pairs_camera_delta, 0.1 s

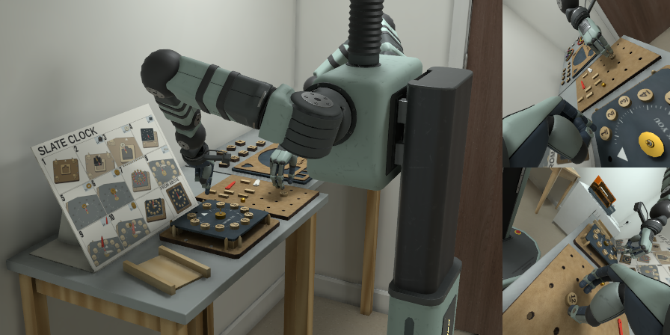R 91 41 1933, 1 94 33, -63 26 -73, 30, tips 13 17 105, 20 60 105, 5 60 105, -9 33 55. L -112 58 1778, -1 94 34, -15 33 -93, 0, tips 18 -37 67, 15 -40 105, 5 -36 62, -8 -34 55. Base. Camera 741, 0 -94 -34

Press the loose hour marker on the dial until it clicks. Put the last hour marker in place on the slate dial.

R: position x=+0 y=+3 z=+1 rotation rx=-0.1 ry=-0.5 rz=-0.2 grip=-1 thumb thumb_x=+0 thumb_y=-1 thumb_z=+0 index index_x=+0 index_y=+0 index_z=+0 middle middle_x=+0 middle_y=+0 middle_z=+0 ring ring_x=+0 ring_y=+0 ring_z=+0 | L: position x=+0 y=+0 z=+0 rotation rx=+0.0 ry=+0.0 rz=+0.1 thumb thumb_x=+0 thumb_y=+0 thumb_z=+0 index index_x=+0 index_y=+0 index_z=+0 middle middle_x=+0 middle_y=+0 middle_z=+0 ring ring_x=+0 ring_y=+0 ring_z=+0 | base forward=+0 left=+0 turn_left=+0.0
